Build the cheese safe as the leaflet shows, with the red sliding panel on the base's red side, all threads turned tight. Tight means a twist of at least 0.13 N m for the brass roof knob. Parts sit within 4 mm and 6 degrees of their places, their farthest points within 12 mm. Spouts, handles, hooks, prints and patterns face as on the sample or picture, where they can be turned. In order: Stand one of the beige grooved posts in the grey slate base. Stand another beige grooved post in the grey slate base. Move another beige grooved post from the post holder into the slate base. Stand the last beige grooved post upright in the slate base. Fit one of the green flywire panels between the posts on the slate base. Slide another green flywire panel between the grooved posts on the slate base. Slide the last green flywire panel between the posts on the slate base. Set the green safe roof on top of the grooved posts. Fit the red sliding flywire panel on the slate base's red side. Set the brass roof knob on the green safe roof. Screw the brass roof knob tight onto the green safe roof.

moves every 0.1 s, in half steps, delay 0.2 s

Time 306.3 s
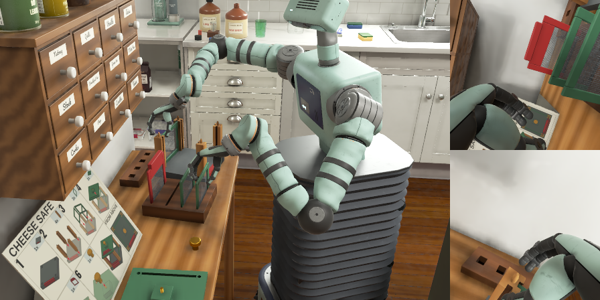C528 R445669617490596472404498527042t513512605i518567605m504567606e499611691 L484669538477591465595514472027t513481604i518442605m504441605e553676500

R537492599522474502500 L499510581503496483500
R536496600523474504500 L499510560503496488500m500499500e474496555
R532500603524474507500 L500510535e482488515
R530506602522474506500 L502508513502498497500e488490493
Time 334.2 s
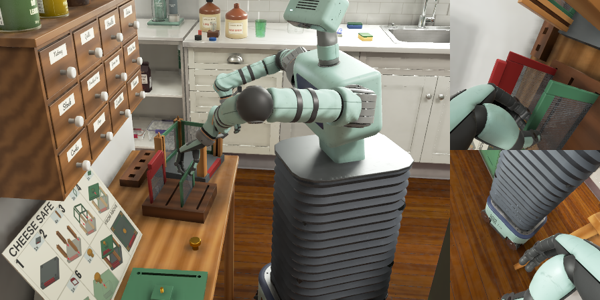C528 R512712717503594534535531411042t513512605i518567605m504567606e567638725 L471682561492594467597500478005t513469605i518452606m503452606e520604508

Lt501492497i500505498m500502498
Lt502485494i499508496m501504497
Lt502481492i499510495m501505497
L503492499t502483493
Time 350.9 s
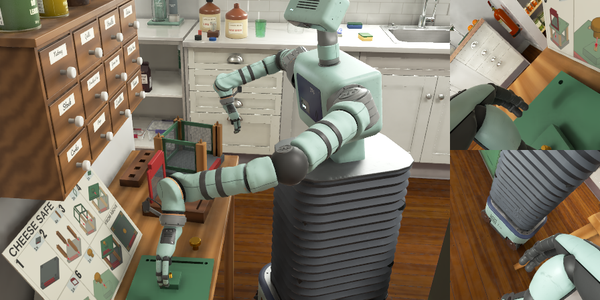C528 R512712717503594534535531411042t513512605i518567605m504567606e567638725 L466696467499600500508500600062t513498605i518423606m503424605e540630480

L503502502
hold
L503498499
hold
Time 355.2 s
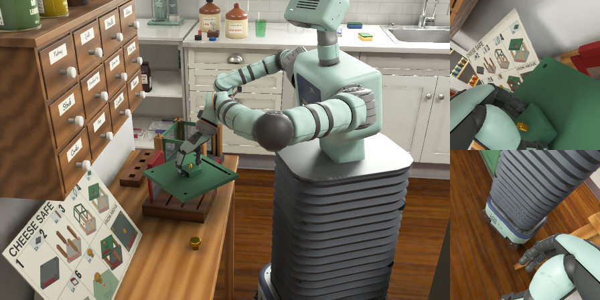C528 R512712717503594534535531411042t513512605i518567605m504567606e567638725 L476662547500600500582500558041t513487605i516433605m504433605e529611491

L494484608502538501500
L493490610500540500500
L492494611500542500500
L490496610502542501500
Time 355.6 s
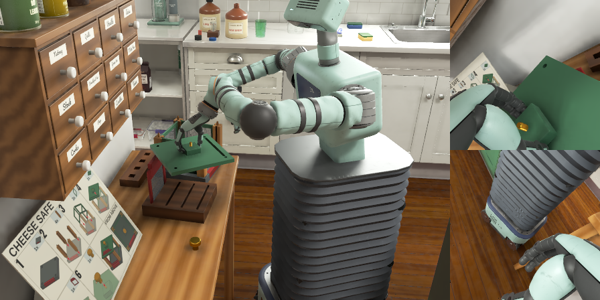C528 R512712717503594534535531411042t513512605i518567605m504567606e567638725 L474660572500600499595500531041t513487605i516433605m504433605e521612506

L490496610502542501500
L490496610502542501500
L491494613503542502500
L490496610503540502500
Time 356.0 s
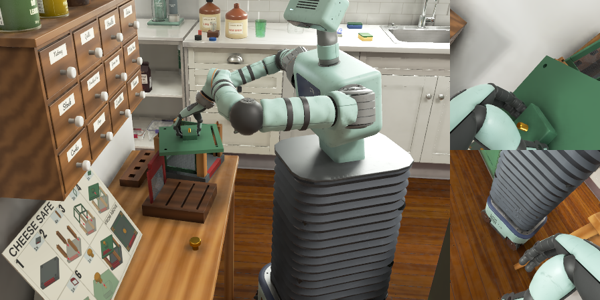C528 R512712717503594534535531411042t513512605i518567605m504567606e567638725 L471660594500600499600500503041t513487605i516433605m504433605e516617522

L490498603502538501500
L493500586502534501500
L496502565502526501500
L497504540501516503500
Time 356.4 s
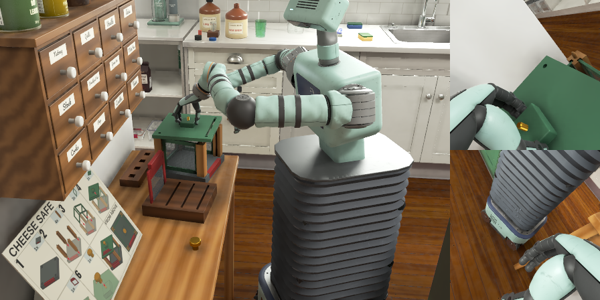C528 R511712717503594534535531411042t513512605i518567605m504567606e567638725 L469660617501600499597499475041t513487605i516433605m504433605e515621539

L498502520502508504500
hold
L501496498
hold
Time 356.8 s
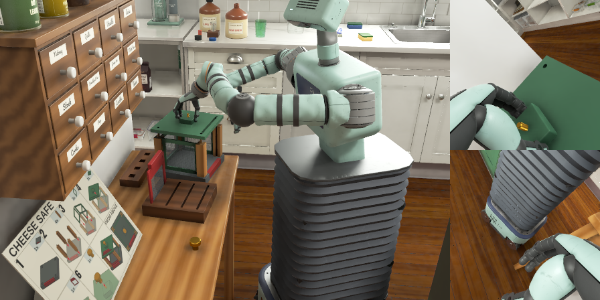C528 R512712717503594534535531411042t513512605i518567605m504567606e567638725 L468662623500600500594500467041t513487605i516433605m504433605e515622544

Lt503459483m500517495
L504496498
L504498498501502498500
L505498499501504498500
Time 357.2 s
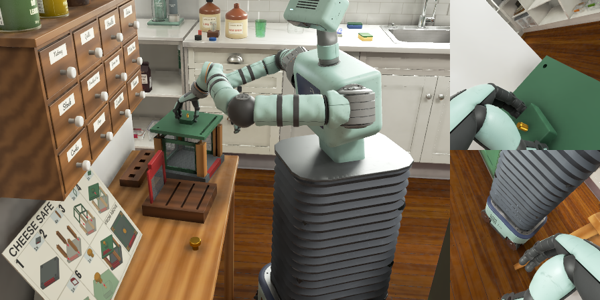C528 R512712717503594534535531411042t513512605i518567605m504567606e567638725 L468662623500600500594500467041t513487605i516433605m503433605e515622544

L505500499
L503502499500502500500
L503500499
hold
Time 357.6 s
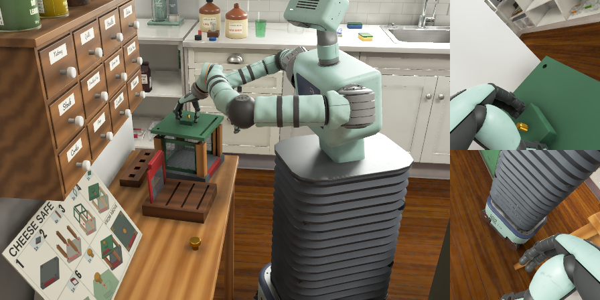C528 R512712717503594534535531411042t513512605i518567605m504567606e567638725 L469663623501600501594500465041t513487604i516433605m503433605e515623543

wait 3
L504496498
L504498498
L503500499
L503500499
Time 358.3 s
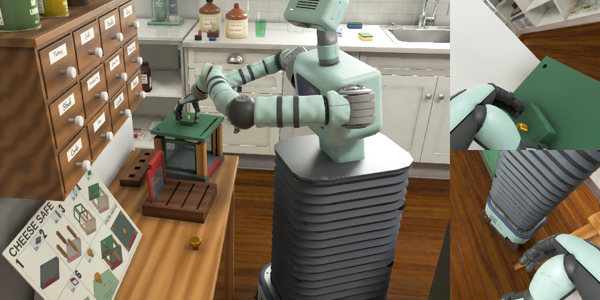C528 R512712717503594534535531411042t513512605i518567605m504567606e567638725 L469664623501600501594500465041t513487604i516433605m503433605e515624543

L504502498t502459484i501529491m501517496
L504504498
hold
hold
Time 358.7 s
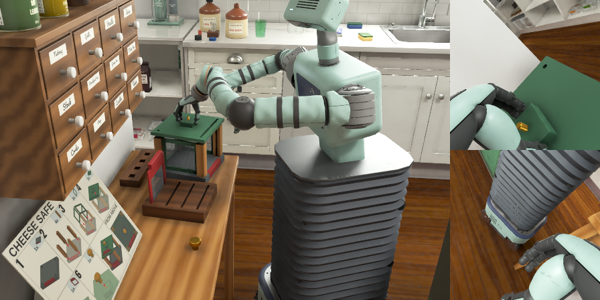C528 R512712717503594534535531411042t513512605i518567605m504567606e567638725 L469665623501600501594500465041t512487605i518434605m503433605e515624543

L503496499
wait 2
L503498499500500500500
L503502499
L503506499
L504508498
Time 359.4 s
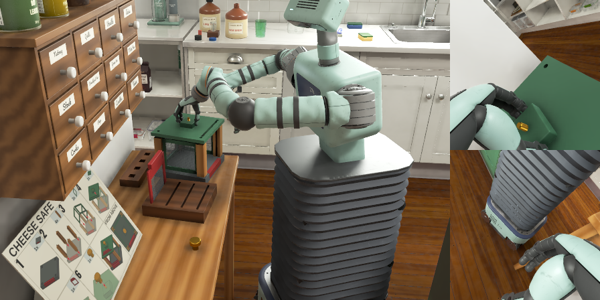C528 R512712717503594534535531411042t513512605i518567605m504567606e567638725 L469666623501600500594500466041t512487605i518434605m503433605e515625544

L504510498
L504512498
L504516498
L504522498501500498500
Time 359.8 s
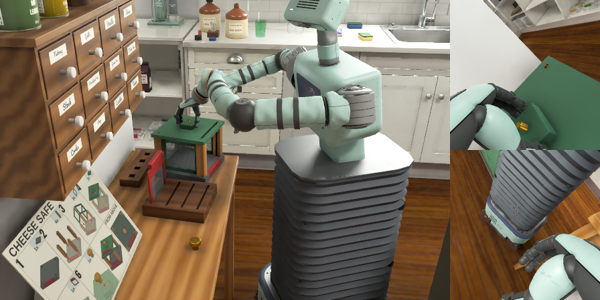C528 R512712717503594534535531411042t513512605i518567605m504567606e567638725 L469667623500600501594500466041t512487604i518434605m503433605e516626544

L501526498t505458483
L501526498
L502526497
hold
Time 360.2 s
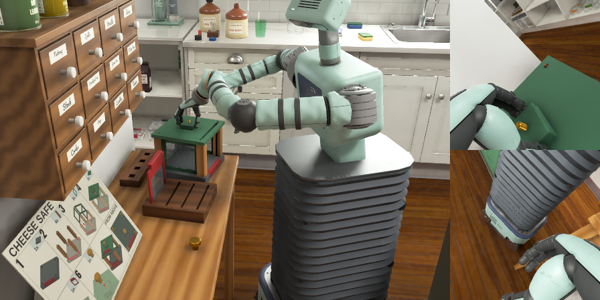C528 R512712717503594534535531411042t513512605i518567605m504567606e566638725 L469668623500600501594500466041t512488604i518434605m503433605e516626544

hold
L504516498t502477495i499515497m500508498
L504504498t500499500i500500501m500501500
L503500499t500501500i500499500m500499500
L504496498t500501500i500499500m500499500
Lt500501500i500498500m500498500
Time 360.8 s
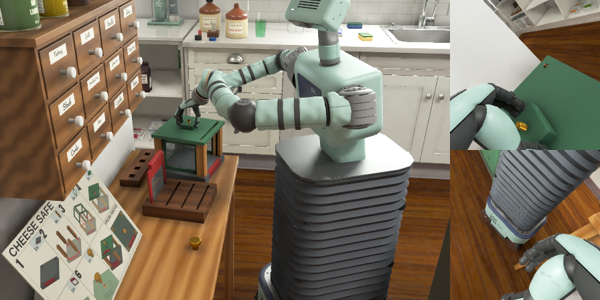C528 R511713717503594534535531411042t513512605i518567605m504567606e566638725 L469668623501600501594500466044t512489604i518433606m503433605e516626544

L504494498t500501500i500498500m500497500
L502490492t500508499i500492500m500491500
L498488485t500509500i500489500m500489501
L492490470t501507500i500492500m500493500
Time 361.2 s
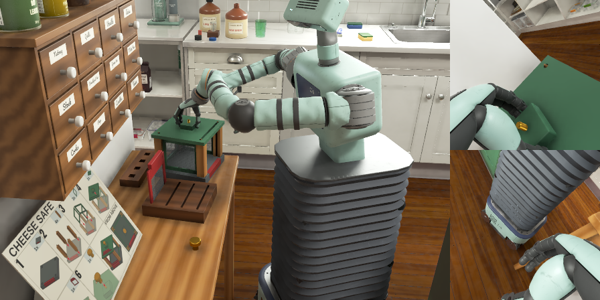C528 R512712717503594534535531411042t513512605i518567605m504567606e567638725 L469667623501600501594499466049t512491604i518430605m503430605e515626543

L488492453t501502500i500498500m500499500
L483496446i500502500m500502500
L483498446
L488502458
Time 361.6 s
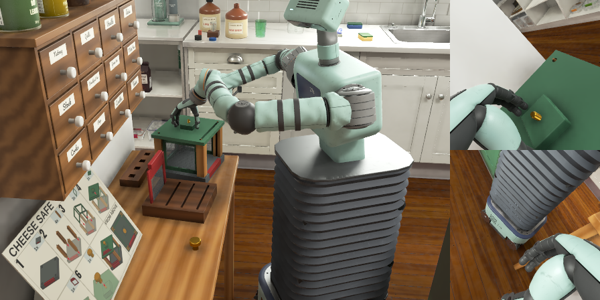C528 R512712717503594534535531411042t513512605i518567605m504567606e567638725 L466666616501600501594500466064t513499604i518422606m503422605e515626535

L494504471
L498508485
L501512494
L502514497
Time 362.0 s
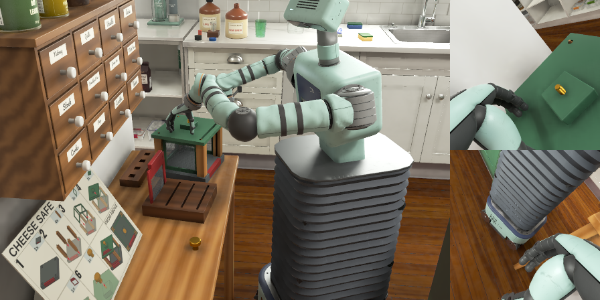C528 R512712717503594534535531411042t513512605i518567605m504567606e567638725 L463667607501600501594500466062t513498604i518423606m503423605e515628530

L502518497
L501522498
L501526498m500501501
L501528498t500500501
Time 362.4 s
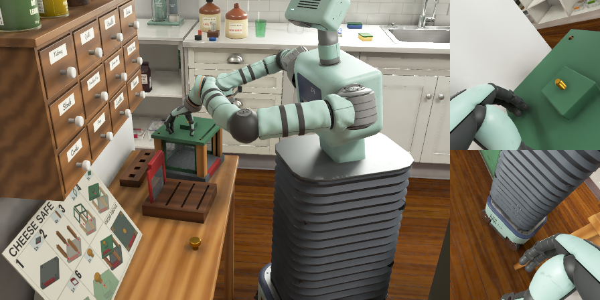C528 R512712717503594534535531411042t513512605i518567605m504567606e566638725 L463668607500600501594500466062t513498604i518423606m503423605e516628530

hold
hold
Lt499499501
L504526498
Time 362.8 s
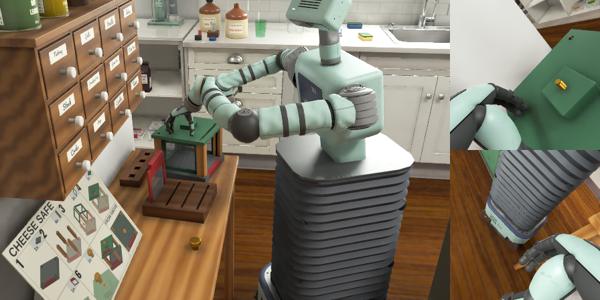C528 R512712717503594534535531411042t513512605i518567605m504567606e566638725 L463668607501600501594500466062t513499604i518424606m503423604e515628531

L504518498m501500502
L504508498
L504498498t500497500i500502500m500502501
L505492496501500503500t500489500i500507500m500504500
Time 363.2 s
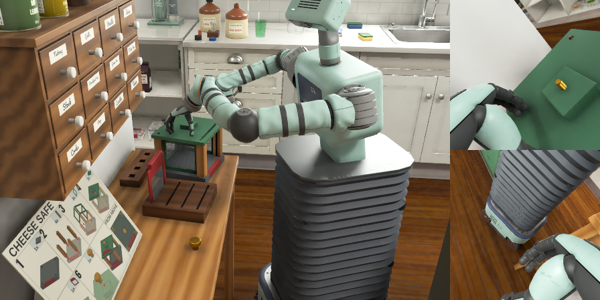C528 R512712717503594534535531411042t513512605i518567605m504567606e566638725 L463668607501600501594499466062t513498605i518424606m504423605e515628530

L516488489503500507500t501480499i500513500m500507499
L530486481506500513500t500503499i500497500m500498500
L534490478506500517500m500496500
L530496481505500515500
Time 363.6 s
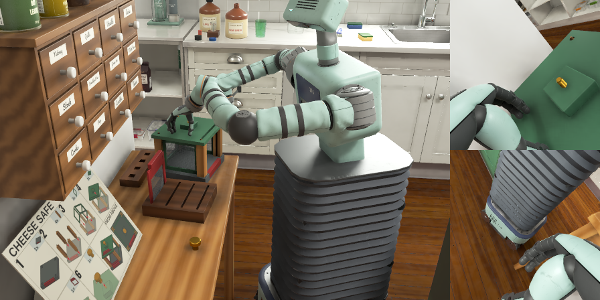C528 R511712717503594534535531411042t513512605i518567605m504567606e567638725 L466666605495600503594506466043t513485605i518432606m504428605e516629525

L519504488504500509500
L506512494
L503514499
L503520499t500501500
